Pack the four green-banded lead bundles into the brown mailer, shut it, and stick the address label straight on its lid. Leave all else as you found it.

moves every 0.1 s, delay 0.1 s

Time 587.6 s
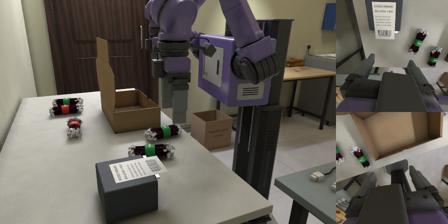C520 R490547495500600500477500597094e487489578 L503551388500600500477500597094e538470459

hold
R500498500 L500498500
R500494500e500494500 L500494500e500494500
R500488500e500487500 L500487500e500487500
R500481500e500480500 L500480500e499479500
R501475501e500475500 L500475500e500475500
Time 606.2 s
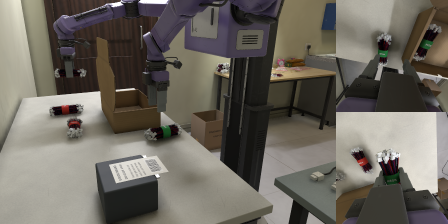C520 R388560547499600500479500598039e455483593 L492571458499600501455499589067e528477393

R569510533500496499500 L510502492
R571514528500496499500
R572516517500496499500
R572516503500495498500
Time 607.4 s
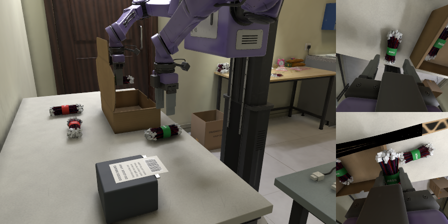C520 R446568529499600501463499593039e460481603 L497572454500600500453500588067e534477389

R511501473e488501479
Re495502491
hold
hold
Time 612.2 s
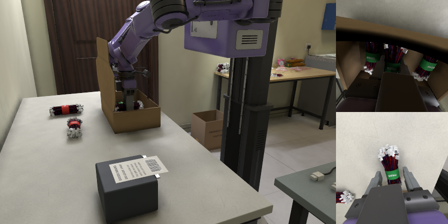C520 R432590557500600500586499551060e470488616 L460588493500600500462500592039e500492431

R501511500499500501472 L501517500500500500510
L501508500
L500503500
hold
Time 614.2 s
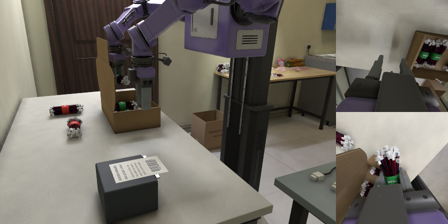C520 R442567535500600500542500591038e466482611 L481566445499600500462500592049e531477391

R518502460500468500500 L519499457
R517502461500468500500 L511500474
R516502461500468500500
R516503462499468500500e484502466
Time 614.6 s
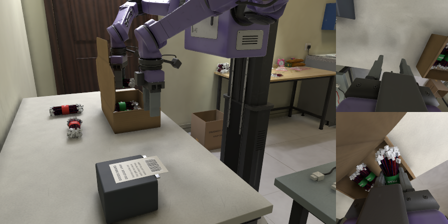C520 R448567522500600500503500600038e459480600 L487566432500600500462500592049e547478383

R516502463499469500500e486504467
R514502468499474500500e489506472 L500500500500500500500
R511501475500480500500 L501499500
R507500485500488500500
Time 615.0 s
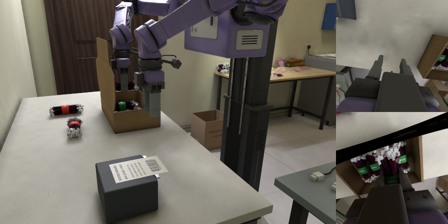C520 R454568508500600500466500594038e453481586 L487566431500600500462500592049e548478383

hold
hold
hold
hold
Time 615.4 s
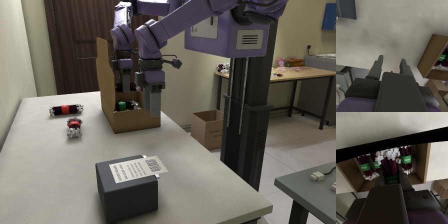C520 R455568507500600500461500592038e452481584 L487566431500600500462500592049e548478383

R500500500
R500508500
R499521500
R499537501
R499549502500501500500e497526490 Le500499500
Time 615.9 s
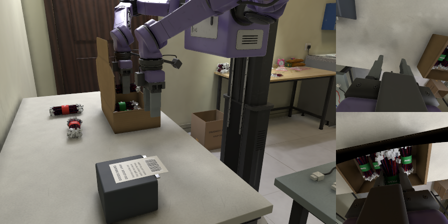C520 R455571507500600500461500592038e452482584 L488566431500600500462500592049e548478383

R500551501e498530490
R500545501 Le501502499
R500534500
R500523500
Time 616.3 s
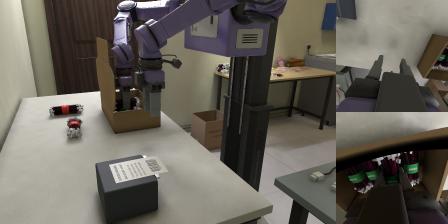C520 R454589507500600500462500592038e451493579 L487566431500600500462500592049e548478383

R500512500500500500511
hold
hold
hold
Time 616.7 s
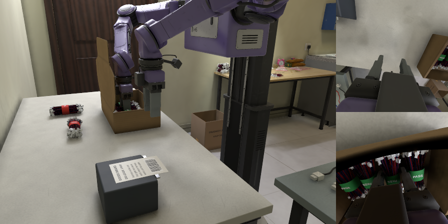C520 R454594507500600500462500593049e451495579 L487566431500600500462500592049e548478383

R501493500
R500480500
R500462500
R500446500
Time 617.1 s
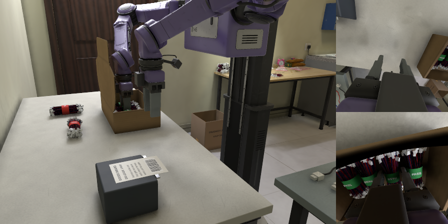C520 R454590507500600500462500593049e451494579 L487566431500600500462500592049e548478383

R500442500e503469513
R500449500e504475513
R500465500
R500482500
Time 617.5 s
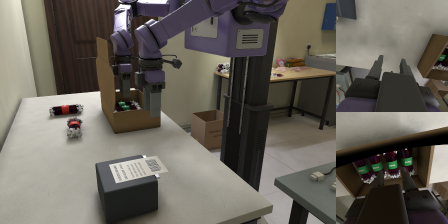C520 R454571507500600499462500593049e452483583 L488566431500600500462500592049e548478383

R500493500
hold
hold
B499500499
B490500491
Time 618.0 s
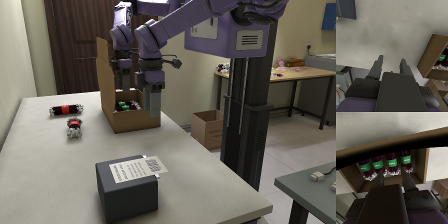C520 R454569507500600500462500593049e453481584 L487566431500600500462500592049e548478383

B475501477
R502499503 L501499502 B460501466
B453501466
B455500468
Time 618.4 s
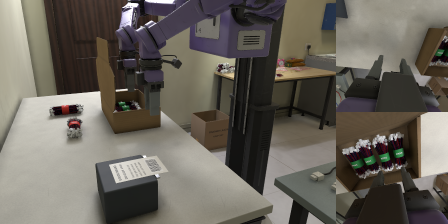C520 R461569517501600500469500595049e466481595 L488567439500600500469500595049e546478387

B467500475
B485499490
R494503496 L495503497
hold
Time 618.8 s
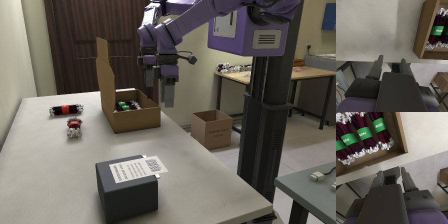C520 R478568531499600500476500597049e486481607 L499565451499600499476500597049e550478394

hold
hold
hold
hold
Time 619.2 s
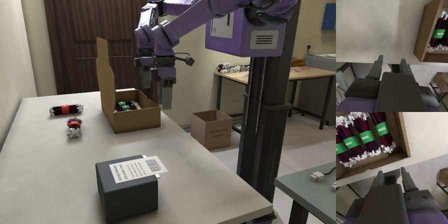C520 R475569529500600500476500597049e484481606 L497566449500600500475500597049e550478393

hold
hold
hold
R501499501
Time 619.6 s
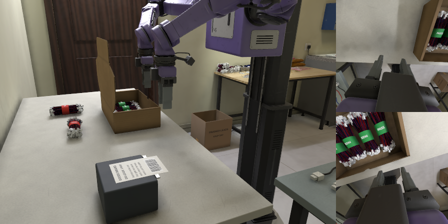C520 R475569529500600500476500597049e485481606 L497566450500600500475500597049e550478393

hold
R499499501500499500500 L499499500500501500500 B500500500
R494493505500493500500 L497495499501506503500
R487485511499486500500 L494490499503512506500
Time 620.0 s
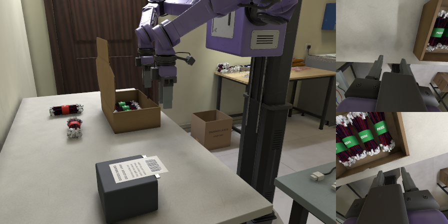C520 R476568530500600500476500597049e485481606 L497566450500600500476500597049e550478393

R480475518498478501500 L491483499505520509500
R475469523498472501500 L488478500506526512500
R471465525498468501500e516497526 L486475499507529513500
R469464526498466501500e516498524 L486474499507530514500
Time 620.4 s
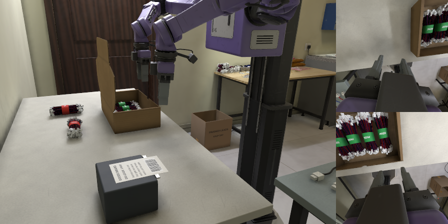C520 R470561535500600498455502589049e488479613 L494561450491599505496494600049e556479391

R469463526498466501500e516499523 L486474499507530514500
R470463527498466502500e514498518 L486474499507531514500
R470464527498466502500e512498515 L484476498507531514500
R469465526498466502500e510498512 L482477497507531514500
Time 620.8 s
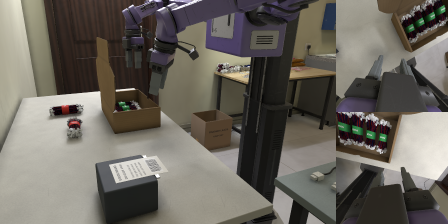C520 R458547545500600495420503560049e495478623 L489551449478595521538488592049e567481387

R468467522498466501500e504497504 L477479495507531514500
R466469516499466501500e498498497 L472482491507531514500
R462474507499465501500 L463487486507531514500
R458480497498465501500 L456491482507530514500
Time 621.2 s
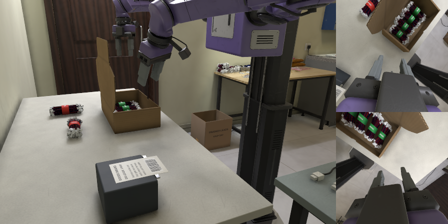C520 R446535552501600492403503523049e495478623 L481544447474589538570491570049e568483387

R453487484498466501500 L453496480506527513500
R449493474498467502500 L456499480505523511500
R451498468498470502500e471507449 L467501485504516508500e474509509
R457501469498475502500 L479501490503510505500e482507506
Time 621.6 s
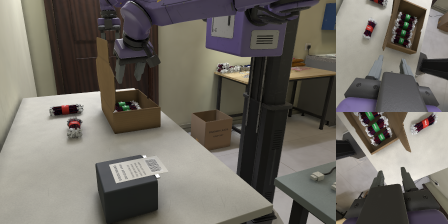C520 R432531548503600491401502487049e489477613 L467542441476582551588497547049e560484389

R470502476499482502500 L491500496e491505503
R482502485499489502500 L497499499e497502501
hold
R497500498
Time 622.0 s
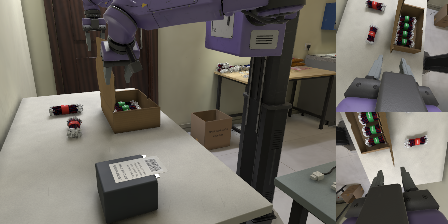C520 R420531539505599490407501462049e482480598 L461542438477580556592499539049e555486390

hold
hold
hold
hold
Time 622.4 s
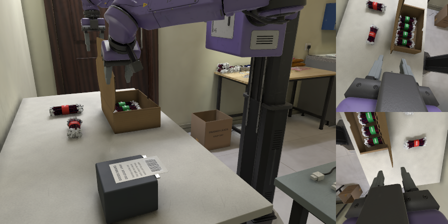C520 R419531538504599490408500461049e482480597 L461542438477580555592500539049e555486390

hold
R501513499500500500496 L497510507500501500497
R501527498500500500489 L494522515
R502543496 L490535523499501500493
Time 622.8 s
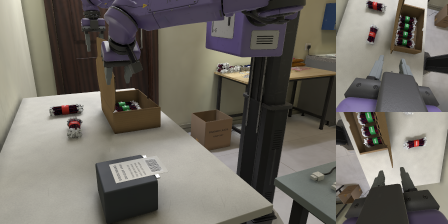C520 R419533538504599489408499461038e482480598 L461544439477580556592500539046e555486390

R501550495500500499496 L487540527499500500488
R501547495 L488538526
R501539496 L491532522
R502524498e499513498 L495520513500500501500e490505506
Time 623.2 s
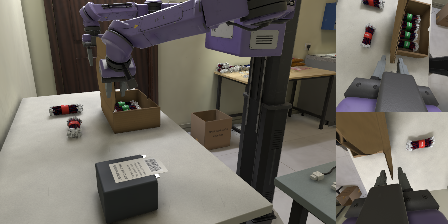C520 R420549537505599490408501461034e481486596 L457557448478580555592500538034e548490394

R502511499500500501474e500509500 L498509506500500501474e495508503
L500502501
hold
R500500500500500500497
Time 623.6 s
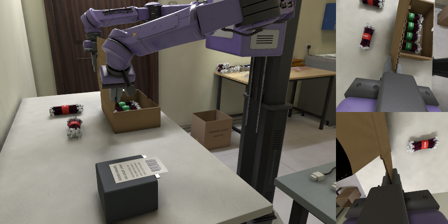C520 R420554536504599490408500461007e481490596 L456561450477580555592500538007e545492395

hold
hold
R501500500500501500500 L501500501500499500500
R504500501500507500500 L503500502500493500500
R507500502500514500500 L505500503500486500500
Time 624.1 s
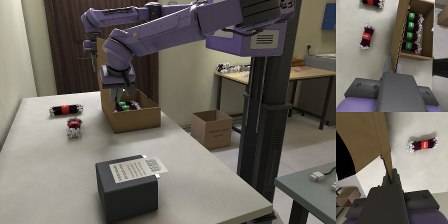C520 R420554536504599490408500461006e481490596 L456561450477580555592500539007e545492395

R511500502500521499500 L508500505500478500500
R514500502500526499500 L509500507500474500500
R516500501500530499500 L510500508500471500500
R517500500501531499500e505494515 L510500510500470500500e508483497
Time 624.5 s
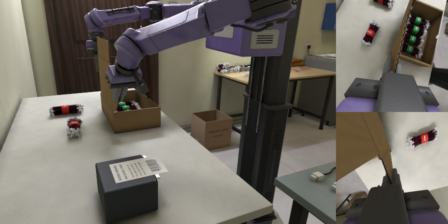C520 R424554537501599489401500486006e483487602 L459561452463580546579501561007e551487392

R517500498501531499500 L509500511500469500500e503485499
R516500496501531499500 L508500512500469500500e497490502
R516500494501531499500 L506500513500469500500e493496503
R516500493501531500500 L505500513500469500500
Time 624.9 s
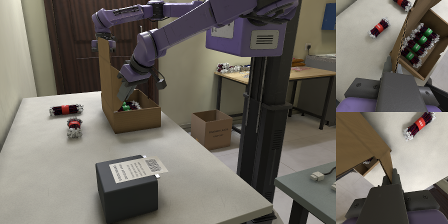C520 R428554537498599489402500519006e484486606 L461561455450581532555501584007e552484392

R515500492501531500500 L503500513500469500500
R514500491500531500500 L502500513500469500500
R514500490500531500500e501492500 L501500514501469501500
R513500489499530501500 L500501514500469503500
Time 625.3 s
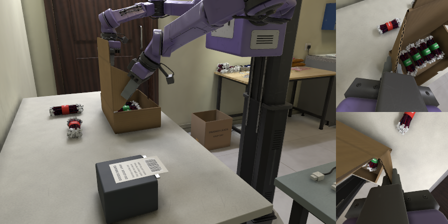C520 R433554535494599490416500554006e485482607 L463561459442581511521501598007e547484394

R513501489498530502500 L500501515500470504500
R513502488497530504500 L500502515499470506500
R514504489496530506500e501494501 L500504515499471508500e464512530
R515506490494528509500e501498501 L501506514498472511500e466516534
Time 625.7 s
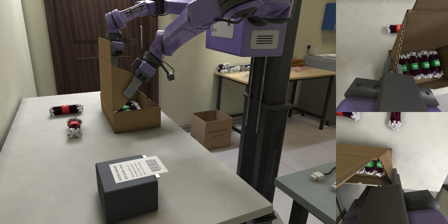C520 R439555531487599491445500583006e485479607 L464561464439578486479501598007e532487405

R516510494492523514500 L504509513496477516500e470521533
R517515498489516519500 L506512511494483522500e475527532
R517519503488508523500 L508515509491492526500e482533528
R516521505489502525500 L509516507490498527500e491541522
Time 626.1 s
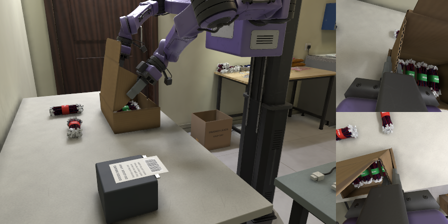C520 R443558529470594488467502594006e487479611 L465564468433566467456499590007e525492413

R513519506492498523500 L509515504489502524500e500543513
R509515504495496519500 L507512502490504519500e504536508
R505509503498497511500 L505508501
R502504501499498505518 L502504500497502505500
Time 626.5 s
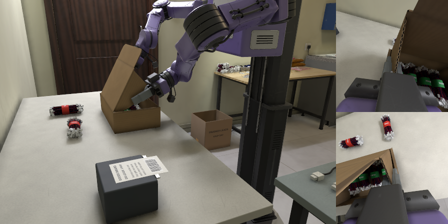C520 R448564531445580477467504594006e492486619 L468569469417540461456497590007e523506418

hold
L500501500499500501500
hold
R501498501501500499500
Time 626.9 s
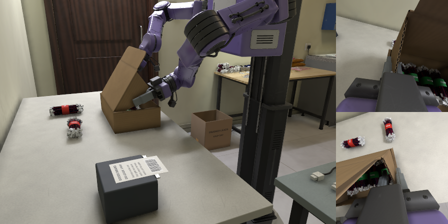C520 R449565531442577475465504594024e492488620 L468569469415535461458497590007e524508419

R511490505503500494500
R524479510506500487500
R536467517511499480500 L500500500
R541459520515496476505
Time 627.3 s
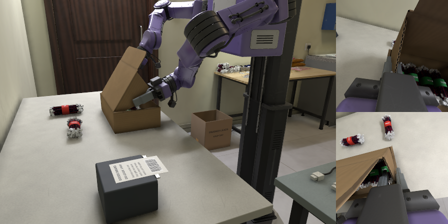C520 R452562533446581478465503594024e493485621 L468570469415535461457497590007e524508419

R535456521519492476500
R525457520522487478503e502469494
R516459519524484480500e496471484
R512460518525483480504e493470479
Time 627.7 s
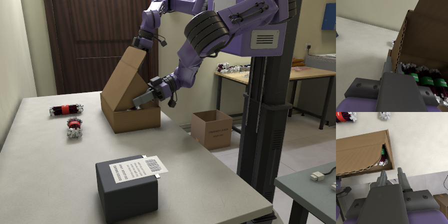C520 R464548540471595493458494590032e496474623 L468570469415535461457498590007e524508419

R510460517525482481500e492469474
R508460514523480481506
R504461508520477482500
R499464499515475482506
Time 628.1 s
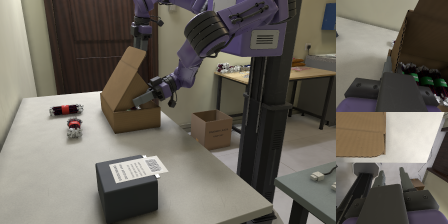C520 R467535546491598517437481575042e494464616 L468569469415535461457498590007e524508419

R492471487508473483500
R486478475500472483506e485500471
R481487464492472484500e482513474
R478493457486473485506
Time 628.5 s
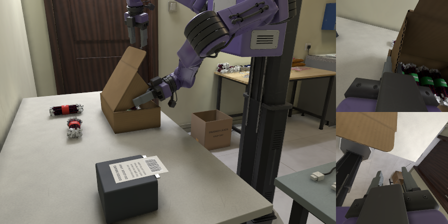C520 R465523541505596527411492546054e489459603 L468569469415535461457498590007e524508419

R477497454483474486500
R478499453482474486505
R480502453483474487500
R483506455484473487500e485527465
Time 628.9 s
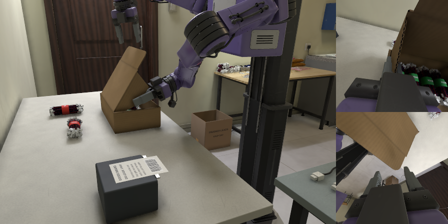C520 R458521527515598514403512519065e485465596 L468569469415535461457498590007e524508419

R490515459488471488500e487528462
R497524465493470489500e489530459
R505534473497473492500
R509539482499478495503
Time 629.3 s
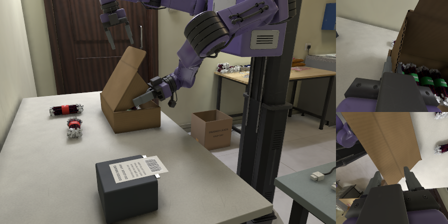C520 R454527512528596508407530478065e479476579 L468569469415535461457498590007e524508419

R511539491500486498500
R510535498500493500497
R509532502499498504500
R507530503497501507495e499518518
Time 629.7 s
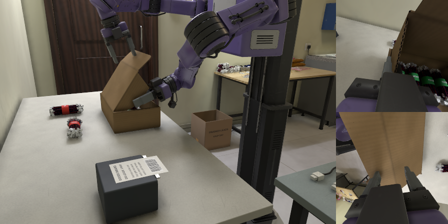C520 R458538508531594513413533463066e479482576 L468570469415535461457498590007e524508419

R503524503495501513500e500517525
R499518502494501516495e501513526
R498511500493501518500
R498508500493501516500
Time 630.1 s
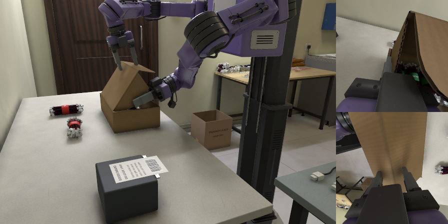C520 R459545509520598509410522461057e479486582 L468570469415535461457498590007e524508419

R499506499495501511500
hold
hold
hold
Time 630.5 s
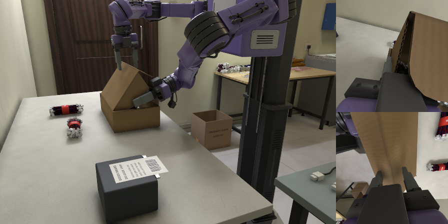C520 R459546509507600503408507461057e479486587 L468570469415534461457498590007e524508419

L500499500500500499517
hold
hold
hold
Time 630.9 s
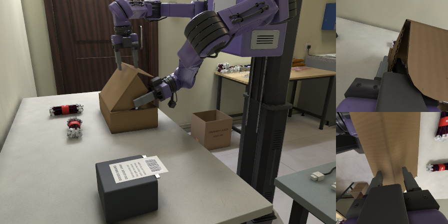C520 R459546508507600503408507461057e479487587 L468569469414534461458498591024e524508419

R498503501 L502501501501499498500
L514503506503500493500
L529504511505500487500e508507492
L540503509506501478497e512501484
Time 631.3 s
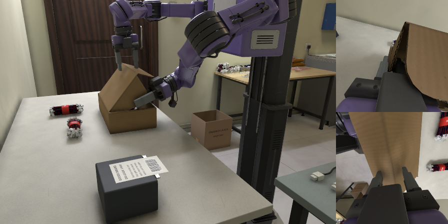C520 R459546508507600503408507461057e479487587 L469570470415536461457497590024e524508419

L542501502506502472500e515490475
L535495490506504469500
L528490480505505467495
L523487474504506467500
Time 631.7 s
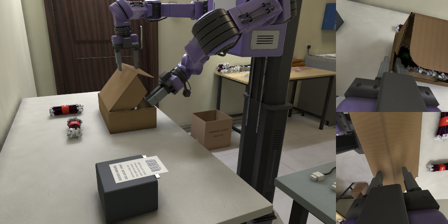C520 R459546508507600502408507461057e479487587 L483570471429562467460503591021e529506411

L521485473504507467496
L517484472504510468500e537472468
L510483472503514470497e536479473
L497484474502520476500
